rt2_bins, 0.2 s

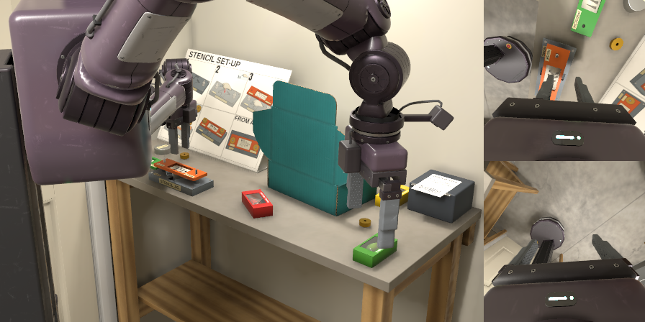R 418 -295 321, 0 0 -100, 0 -100 0, 110. L 243 633 92, 0 0 -100, 66 76 0, 42. Base. Camera 91 -1088 753, 17 91 -38, 98 -19 -1

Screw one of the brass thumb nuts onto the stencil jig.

0 128 129 128 128 128 128 0 136 169 128 128 128 182 158 128 128 128
